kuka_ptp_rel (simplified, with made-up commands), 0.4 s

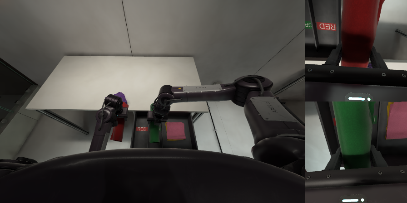R joints 73 24 -104 103 -63 -18 -15, 365 -11 991, 0 16 -99, -1 -99 -16, 57. L joints -10 3 -5 114 -14 -104 -161, 389 209 999, 0 10 -99, 0 99 10, 57. Torso joints 945. Base. Head 0 58. Camera 125 0 1641, 53 0 -85, 0 -100 0

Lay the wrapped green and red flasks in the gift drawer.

R: PTP_REL {A1 -4.54, A2 -6.08, A3 -1.06, A4 -5.77, A5 4.90, A6 -2.84, A7 -1.00}
R: GRIP(52.4)
L: GRIP(51.5)
